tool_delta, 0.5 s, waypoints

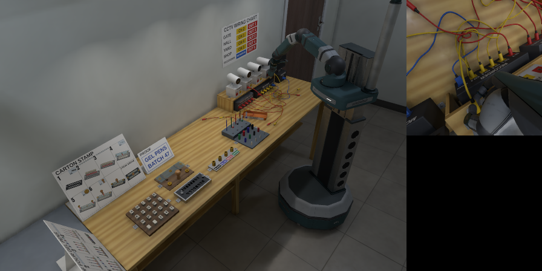R 512 1110 2337, 17 57 80, -46 77 -45, 0, tips 19 36 105, 18 57 108, 7 45 63. Base. Camera 1243, -4 59 81, 100 6 0

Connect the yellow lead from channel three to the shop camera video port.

R495498500501500500500t501514493i504484490m500500500 B500500500
